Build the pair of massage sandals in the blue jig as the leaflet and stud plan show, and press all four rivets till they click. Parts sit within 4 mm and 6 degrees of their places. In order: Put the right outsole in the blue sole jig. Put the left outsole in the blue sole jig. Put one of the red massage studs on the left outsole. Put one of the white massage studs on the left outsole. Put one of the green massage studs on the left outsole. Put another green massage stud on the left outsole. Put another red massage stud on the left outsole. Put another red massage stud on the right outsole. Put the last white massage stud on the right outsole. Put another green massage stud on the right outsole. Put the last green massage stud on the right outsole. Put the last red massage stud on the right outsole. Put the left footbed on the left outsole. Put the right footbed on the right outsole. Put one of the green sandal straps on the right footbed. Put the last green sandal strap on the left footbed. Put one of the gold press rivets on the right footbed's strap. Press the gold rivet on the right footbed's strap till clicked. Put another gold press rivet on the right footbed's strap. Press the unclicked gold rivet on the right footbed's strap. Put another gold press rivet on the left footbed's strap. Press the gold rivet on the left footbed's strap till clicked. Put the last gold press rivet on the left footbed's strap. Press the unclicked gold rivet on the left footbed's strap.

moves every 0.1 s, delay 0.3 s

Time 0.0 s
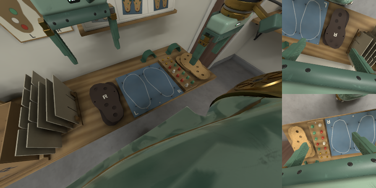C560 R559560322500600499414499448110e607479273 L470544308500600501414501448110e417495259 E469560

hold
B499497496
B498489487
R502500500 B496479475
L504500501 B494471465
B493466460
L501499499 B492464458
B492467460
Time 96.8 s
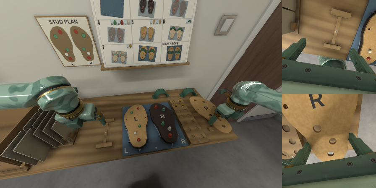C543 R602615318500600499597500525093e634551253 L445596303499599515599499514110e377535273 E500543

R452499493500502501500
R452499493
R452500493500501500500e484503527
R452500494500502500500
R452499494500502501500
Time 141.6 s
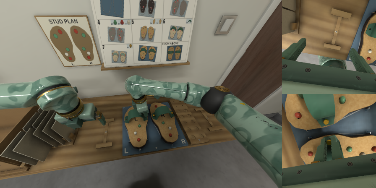C543 R507615328525597503515499401012e563558302 L445596303499599515599499514110e377535273 E500543

R500506499
R500503500
hold
hold
R500500500500500500512
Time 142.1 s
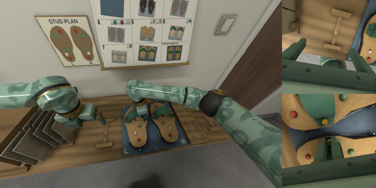C543 R507619327525597503515499401012e563560302 L445596303499599515599499514110e377535273 E500543

hold
hold
hold
R500498499499500501500
R500495499499500507500
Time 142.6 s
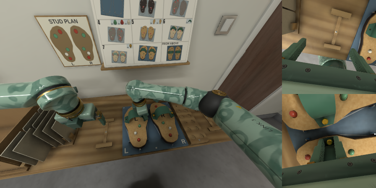C543 R507619328525597503515499401024e562560302 L445596303499599515599499514110e377535273 E500543

R500493499498500513500
R500494499497500516500
R500495500498500516500
R500497500499500511500
hold
hold
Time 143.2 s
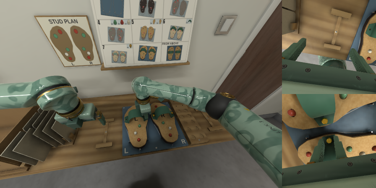C543 R507616328505600499515499401024e573564300 L445596303499599515599499514110e377535273 E500543

R500499499500500500476
hold
hold
hold
R500500500
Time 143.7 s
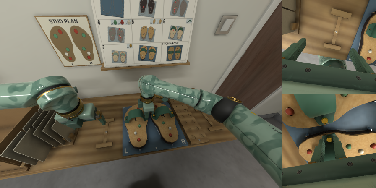C543 R507616327498600499515499401000e575565299 L445596303499599515599499514110e377535273 E500543

R500502499500501499500
R500503499e497505499
R499503499
R499504499
hold
hold
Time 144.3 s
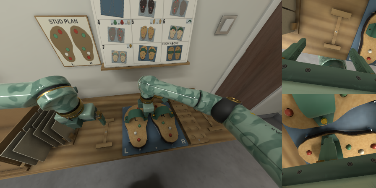C543 R507617327499600499514499401000e574567299 L445596303499599515599499514110e377535273 E500543

hold
R500505499
R500508499
R500510499
R500510499
R501511499
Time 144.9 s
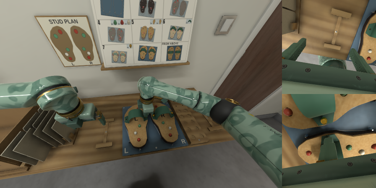C543 R506618328499600499514500401000e574567299 L445596303499599515599499514110e377535274 E500543

R501510499
R501506499
R501503499
R500502499
hold
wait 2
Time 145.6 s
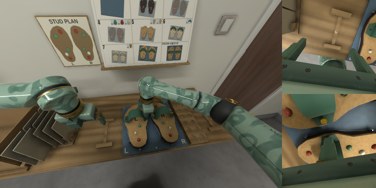C543 R506617327499600499514499401000e574567299 L445596303499599515599499514110e377535273 E500543

R502484500500500500528
R506468502500499500500
R518465505501493499500
R531474508502487498500
R542486510503482497500
R549495511503478496500e533506488
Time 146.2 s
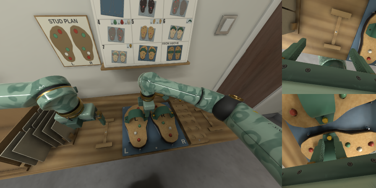C543 R509609328499600500516500401028e578560300 L445596303499599515599499514110e377535273 E500543

R551499511503475496500
R552501511504475496500
R551503513504475496500
R550505516504475495500
R548508520504476495500
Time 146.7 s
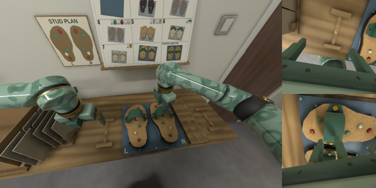C543 R533604334504600507553504415028e596562293 L445596303499599515599499514110e377535273 E500543

R545511523504475496500
R541514527505474496500
R535516531505475496500
R523517535504477496500
R510519536504479496500
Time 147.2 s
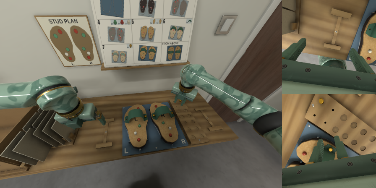C543 R560608345505599516587504450028e606570283 L445596303499599515599499514110e377535273 E500543

R503520528504485497500
R500517516503492499500
R499510507502496500500
hold
hold
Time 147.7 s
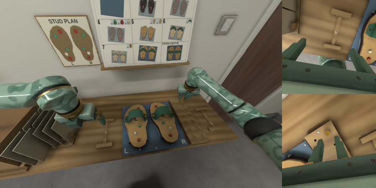C543 R569619362503597523599500485028e600575284 L445596303499599515599499514110e377534273 E500543

hold
hold
hold
R500503500
R500507500
R499509500
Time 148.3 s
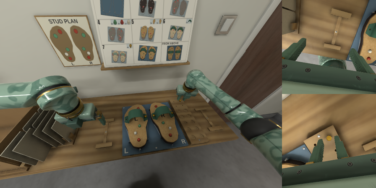C543 R569621363503597525599500487028e599576284 L445596303499599515599499514110e377535273 E500543

R499509500
R500505500
hold
hold
R500499500500500500472
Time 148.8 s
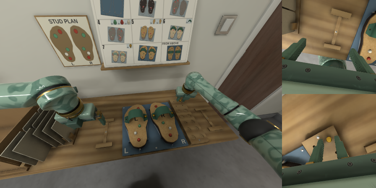C543 R569625363503597524599500487028e598577284 L445596303499599515599499514110e377535273 E500543

hold
hold
hold
R499494499
R499483499
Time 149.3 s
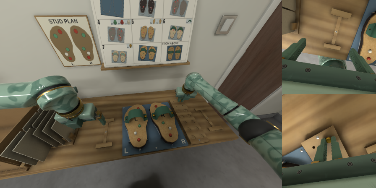C543 R569625363503597525599500487012e598577284 L445596303499599515599499514110e377535273 E500543

R499475492500503500500
R497473478500508500500
R493474467500513500500
R485477462499516500500
R475478464498518500500
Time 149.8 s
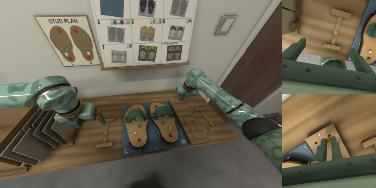C543 R568615359504597525598500481012e602574283 L445596303499599515599499514110e377535273 E500543

R464478470498519500500
R458479475499519500500
R455480477499519500500
R452485481499519500500
R449492485499519500500e463478525
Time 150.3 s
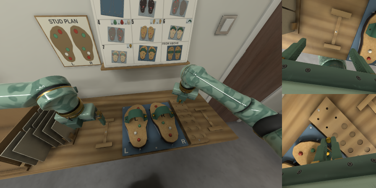C543 R553603342512597522587500450012e603566287 L445596303499599515599499514110e377535273 E500543

R447497488499519500500e458482522
R447498489500519500500e455482519
R447498489500518501500
R447499489500518501500
R447499490500518501500
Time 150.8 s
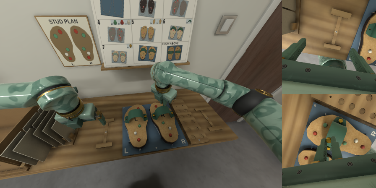C543 R525599334520597515563499422012e582554300 L445596303499599515599499514110e377535273 E500543

R446498490500518501500
R446498489500518501500e444491498
R446499489501518500500e444495492
R453508490501515500500
R465523492501511501500
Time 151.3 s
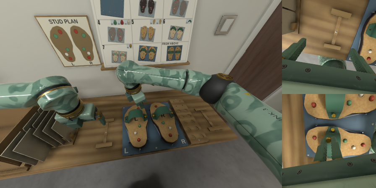C543 R495598328525597507532498405012e552545304 L445596303499599515599499514110e377535273 E500543

R479530494500506501500
R490529496
R496521498
R499509499
hold
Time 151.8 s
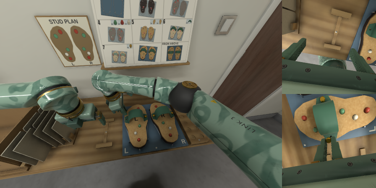C543 R478609324526596502515498401012e533551298 L445596303499599515599499514110e377535273 E500543

R501500499
hold
hold
R501504499501500501500
R502508498
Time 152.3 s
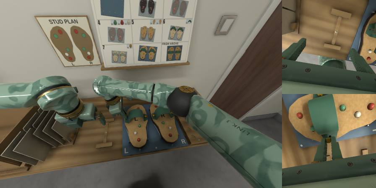C543 R478612324525597503515499401012e533553298 L445596303499599515599499514110e377535273 E500543

R502508499
R501507500
R500508500
R500508499
R500508499
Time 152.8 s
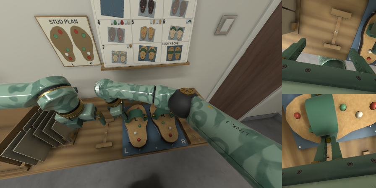C543 R478615323525597503515500401012e534555298 L445596303499599515599499514110e377535273 E500543

R500507500
hold
hold
hold
R501500499500501501512
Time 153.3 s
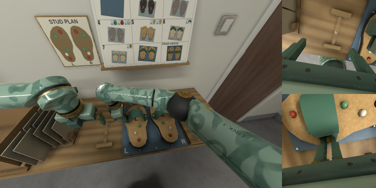C543 R478619323525597503515500401012e533558297 L445596303499599515599499514110e377535273 E500543

hold
R500500500500500500500
hold
R500497499500500503500
R500494499499500510500
R500493499498500515500
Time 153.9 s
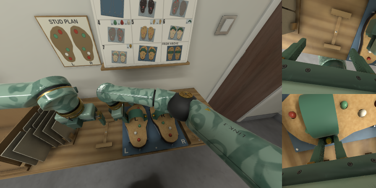C543 R478619323524597503514500401024e534558297 L445596303499599515599499514110e377535273 E500543

R500494499497500517500
R500495500498500514500
hold
hold
hold
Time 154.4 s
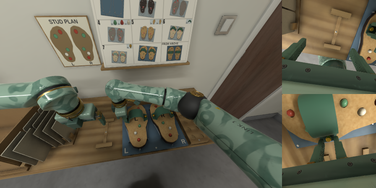C543 R478616323502600500514500401024e548561300 L445596303499599515599499514110e377535273 E500543

R500499499499500500476
hold
hold
R500500500
R499501500
